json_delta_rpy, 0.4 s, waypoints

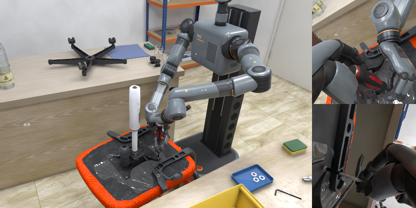R 565 218 697, 68 52 -51, -61 79 0, 0, tips 17 43 123, 24 54 126, 6 47 125, -13 47 120. L 571 231 827, -6 -6 -100, -31 95 -4, 44, tips 17 -17 123, 26 -78 124, 6 -77 124, -13 -40 65. Camera 1092 1025 1584, -45 -71 -54, -86 52 3

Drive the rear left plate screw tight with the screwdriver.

{"right": {"position": {"x": -0.3, "y": -0.2, "z": -0.3}, "rotation": {"roll": 0.0, "pitch": 0.0, "yaw": -0.1}, "thumb": {"thumb_x": -0.1, "thumb_y": 6.0, "thumb_z": -2.2}, "index": {"index_x": -1.0, "index_y": -7.9, "index_z": -2.9}, "middle": {"middle_x": 0.0, "middle_y": -2.8, "middle_z": -1.6}, "ring": {"ring_x": 0.0, "ring_y": 0.6, "ring_z": 0.0}}, "left": {"position": {"x": 0.2, "y": -0.8, "z": 0.2}, "rotation": {"roll": 1.8, "pitch": 1.3, "yaw": 32.6}, "thumb": {"thumb_x": -0.2, "thumb_y": 0.2, "thumb_z": 0.0}, "index": {"index_x": -0.4, "index_y": 0.5, "index_z": 0.0}, "middle": {"middle_x": 0.0, "middle_y": 0.3, "middle_z": 0.0}, "ring": {"ring_x": 0.0, "ring_y": 0.3, "ring_z": 1.3}}}
